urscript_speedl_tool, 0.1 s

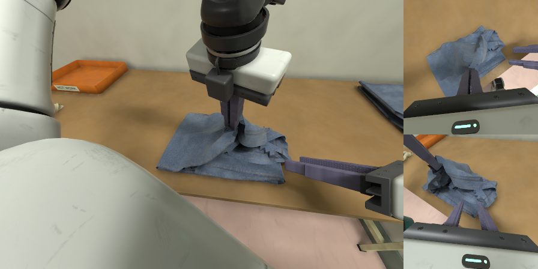R 225 276 158, -41 67 62, 91 26 32, 44. L 70 214 232, 19 95 25, 80 0 -60, 4. Base. Head 35 48. Camera 1184, 0 74 67, 100 0 0

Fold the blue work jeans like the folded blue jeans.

speedl(in_tool([0.001, -0.015, 0.008, 0.05, 0.01, -0.20]), a=5) # right
rq_move(167) # right
speedl(in_tool([0.007, -0.010, 0.007, -0.27, 0.01, -0.18]), a=5) # left
rq_move(255) # left
set_base([0.000, 0.000, 0.00])
set_head([0.00, 0.00])
